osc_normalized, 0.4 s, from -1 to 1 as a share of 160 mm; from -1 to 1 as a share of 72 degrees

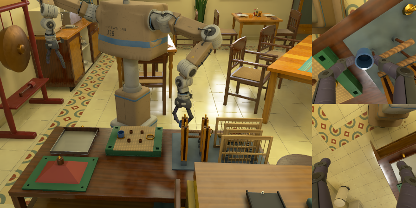R 346 -302 328, -1 -1 -100, 0 100 -1, 126, tips 0 -74 146, 0 74 147. L 214 499 112, 0 0 -100, -1 100 0, 30, tips 0 24 146, 0 -23 146. Base. Camera 1290 1042 854, -74 -49 -47, -55 84 -1

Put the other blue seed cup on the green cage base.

[-0.002, -0.001, 0.001, 0.000, 0.000, 0.000, -1.00, 0.000, 0.000, 0.000, 0.000, 0.000, 0.000, 0.399, -0.430, -0.018, 0.000, 0.000, 0.007, 0.75, 0.000, 0.000, 0.000, 0.000, 0.000, 0.000, 0.000, 0.000, 0.000]
